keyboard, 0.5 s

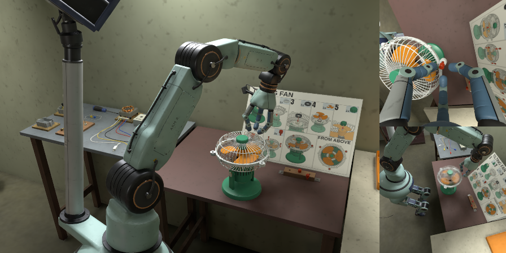R 211 594 1144, -25 97 -3, 94 25 23, 26, tips 0 -21 147, 18 12 147, -17 11 147. Base. Camera 797, -2 45 89, 100 5 0

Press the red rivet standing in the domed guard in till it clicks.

> d1 f6 s2 k2 e8 j2 x3 thumb 0 1 0 index -1 -1 0 middle 0 -1 0
